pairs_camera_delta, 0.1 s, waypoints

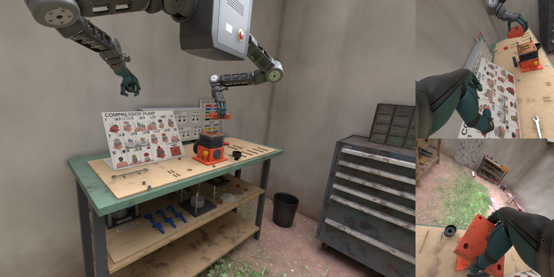R 77 -144 1233, -5 97 25, 24 26 -93, 96, tips 15 -9 123, 21 107 123, 4 106 125, -13 106 122. L -361 -195 957, -6 97 24, -30 21 -93, 30, tips 15 -16 107, 16 -78 108, 6 -44 74, -10 -40 66. Base. Camera 425, 6 -97 -24

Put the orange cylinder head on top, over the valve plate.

R: position x=-12 y=+4 z=-16 rotation rx=+0.0 ry=-6.4 rz=-1.0 grip=-12 thumb thumb_x=+2 thumb_y=+61 thumb_z=-6 index index_x=+0 index_y=-33 index_z=+4 middle middle_x=+0 middle_y=-22 middle_z=+1 ring ring_x=+1 ring_y=-13 ring_z=+2 | L: position x=+0 y=-1 z=+0 rotation rx=-0.3 ry=-0.4 rz=+0.0 grip=-1 thumb thumb_x=+0 thumb_y=+0 thumb_z=+0 index index_x=+0 index_y=+1 index_z=+0 middle middle_x=+0 middle_y=+0 middle_z=-1 ring ring_x=+0 ring_y=+0 ring_z=-1 | base forward=+0 left=+0 turn_left=+0.0
